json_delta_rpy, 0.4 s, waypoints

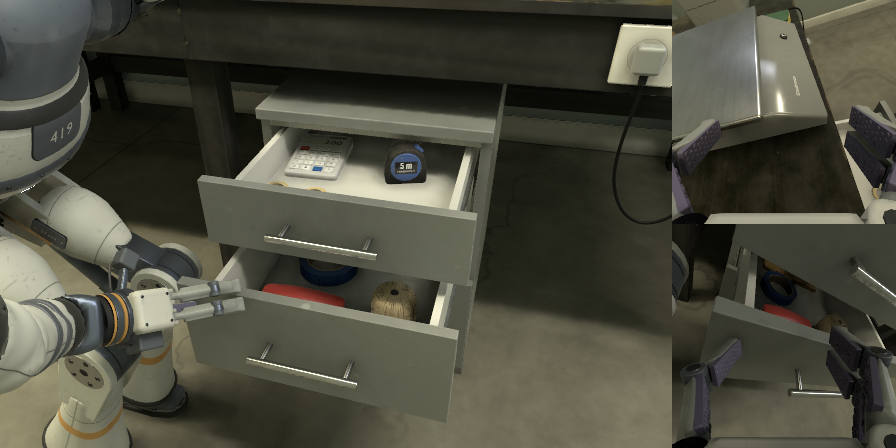R 279 -21 136, 35 81 -46, 85 -7 52, 90. L 437 401 608, 81 6 -59, -10 -97 -24, 120. Camera 653 -535 683, -27 78 -57, 95 31 -3

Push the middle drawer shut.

{"right": {"position": {"x": -2.4, "y": 87.1, "z": 4.5}, "rotation": {"roll": 6.6, "pitch": -6.2, "yaw": 5.5}}, "left": {"position": {"x": 0.1, "y": 0.2, "z": -0.2}}}
